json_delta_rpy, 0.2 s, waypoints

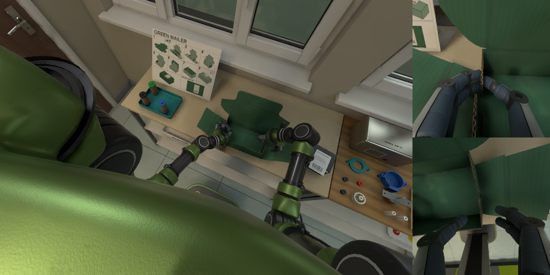R 480 -124 108, 4 2 -100, -2 -100 -2, 49, tips 0 -34 145, 12 32 147, -12 33 147. L 522 118 50, 88 8 -47, 5 -100 -8, 0, tips 0 9 144, 12 -6 145, -12 -5 146. Base. Camera 83 25 909, 35 17 -92, 43 -90 0

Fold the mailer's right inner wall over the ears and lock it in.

{"right": {"position": {"x": 12.2, "y": -71.8, "z": 20.0}, "rotation": {"roll": 9.7, "pitch": 4.7, "yaw": -32.5}, "thumb": {"thumb_x": 0.0, "thumb_y": 0.6, "thumb_z": 0.4}, "index": {"index_x": 0.0, "index_y": 0.4, "index_z": 0.1}, "middle": {"middle_x": 0.0, "middle_y": 0.7, "middle_z": 0.1}}, "left": {"position": {"x": -0.4, "y": -0.6, "z": -4.0}, "rotation": {"roll": 0.2, "pitch": -1.0, "yaw": -0.1}, "thumb": {"thumb_x": 0.0, "thumb_y": -20.1, "thumb_z": -10.2}, "index": {"index_x": 0.0, "index_y": 17.9, "index_z": -9.0}, "middle": {"middle_x": 0.0, "middle_y": 17.5, "middle_z": -9.7}}, "base": {"forward": -0.2, "left": 0.0, "turn_left": 0.0}}
